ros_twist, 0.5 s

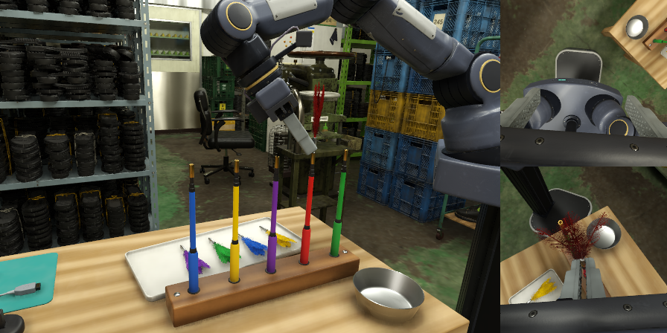R 448 -440 259, -28 54 -79, 89 46 1, 6. L 308 -32 577, 0 0 -100, 0 -100 0, 110. Camera 985 -269 384, -85 -44 -29, -47 88 3

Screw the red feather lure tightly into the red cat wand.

right_twist: {linear: {x: -0.016, y: 0.001, z: 0.001}, angular: {x: 0.02, y: 0.00, z: -1.77}}
right_gripper: {position: 0.000}
left_twist: {linear: {x: -0.001, y: 0.001, z: 0.000}, angular: {x: 0.00, y: 0.00, z: 0.00}}
left_gripper: {position: 0.110}
